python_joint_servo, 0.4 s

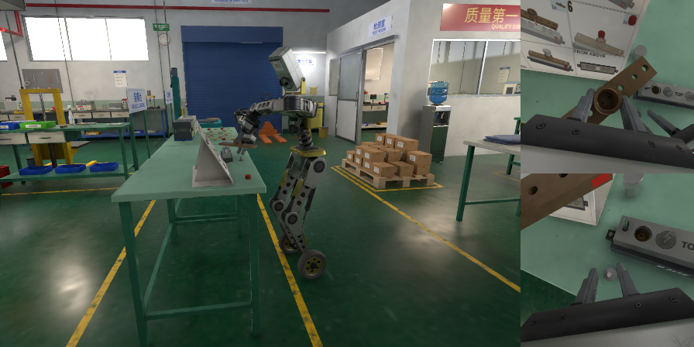R joints 76 20 -95 116 -140 79 79, 421 25 54, 52 21 -83, 38 -93 0, 34. L joints 103 49 -103 125 -117 69 71, 467 142 150, 54 -11 -83, -20 -98 0, 46. Torso joints 415. Base. Camera 883 1827 424, -30 -92 -26, -95 31 -2
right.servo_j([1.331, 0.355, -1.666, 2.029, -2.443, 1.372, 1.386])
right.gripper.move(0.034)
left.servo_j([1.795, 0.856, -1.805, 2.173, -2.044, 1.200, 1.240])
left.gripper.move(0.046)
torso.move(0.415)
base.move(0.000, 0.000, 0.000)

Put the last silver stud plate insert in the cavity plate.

right.servo_j([1.277, 0.350, -1.709, 2.000, -2.530, 1.345, 1.409])
left.servo_j([1.801, 0.859, -1.800, 2.182, -2.043, 1.206, 1.243])
left.gripper.move(0.034)
